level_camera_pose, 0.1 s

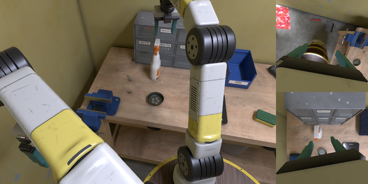R 124 518 864, 3 95 30, 100 -4 4, 68. L -237 494 257, 0 100 0, 21 0 98, 110. Camera 881, -1 74 67, 100 1 0
R531629466503595530600496504068 L441624314500600500521500598110

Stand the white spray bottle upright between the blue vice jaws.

R527633470505595532600498490068
